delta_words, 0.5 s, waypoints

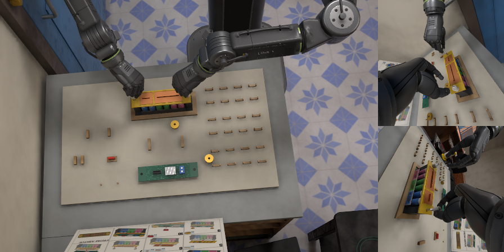R -232 1239 522, -13 92 -38, 91 -4 -42, 3, tips 13 29 104, 13 51 105, 5 38 52, -8 35 47, -18 34 43. L -76 1213 529, -1 100 -1, 94 1 33, 13, tips 12 -21 105, 13 -57 105, 6 -37 62, -8 -34 55, -18 -32 50. Base. Camera 1364, -5 95 32, 100 6 0

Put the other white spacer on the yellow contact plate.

R down 12 close 3t502511496i502490497m500500500r500499501l500500500 L right 0 close 1t500500500i500500500m500500500r500500499l500500500 B500500500
